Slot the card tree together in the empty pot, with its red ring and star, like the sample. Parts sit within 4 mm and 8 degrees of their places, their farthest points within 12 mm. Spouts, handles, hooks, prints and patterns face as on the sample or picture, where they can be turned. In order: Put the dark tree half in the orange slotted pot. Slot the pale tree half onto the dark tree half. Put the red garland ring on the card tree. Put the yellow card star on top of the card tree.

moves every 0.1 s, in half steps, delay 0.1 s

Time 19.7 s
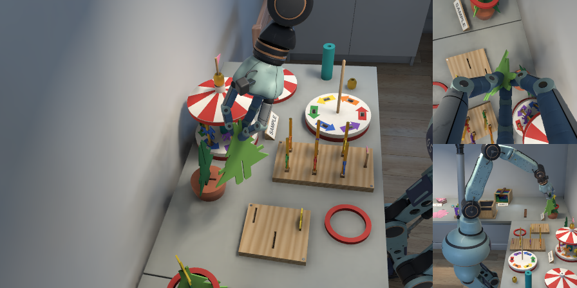C545 R494634387457587475453502588000t500491645i506504645m494505644e597540413

R471474533500536500500
R469476535500534500500
R467478537498536500500
R465480537498536500500
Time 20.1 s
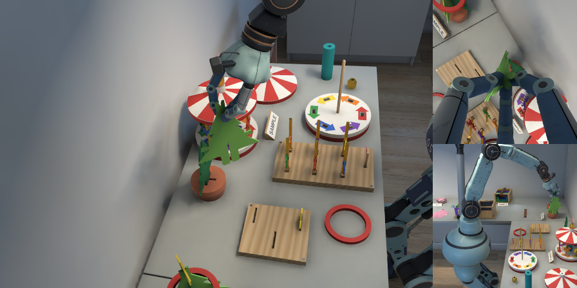C545 R487628396452587487478503598000t500491645i507504645m494505644e597540413

R463482541500536500500
R460484545500536500500t499514492m512490491
R458488547500536500500
R458500545500532500500
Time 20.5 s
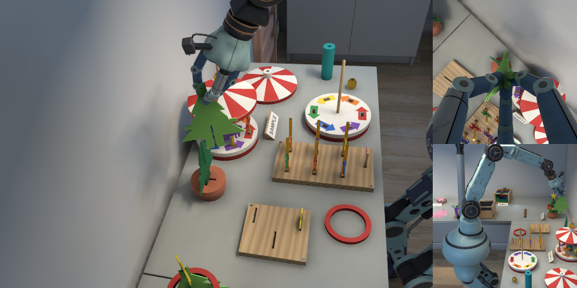C545 R477625407450587501508504600000t500491645i507504645m494505644e591543414

R461510541500526500500
R477516527500518502500
R490518514500512502500t499514492i492489493m512489490
R498510504
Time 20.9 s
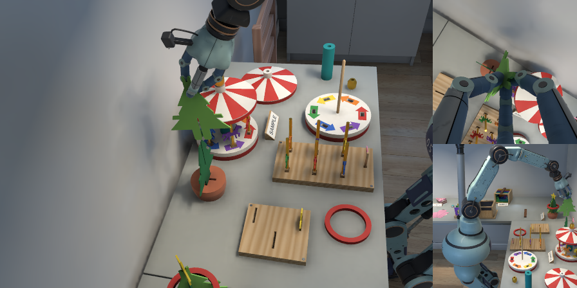C545 R472628412450587506520504598000t500491645i507504645m495505644e586546414

hold
hold
R500498498498504502500
R500498498498510506500
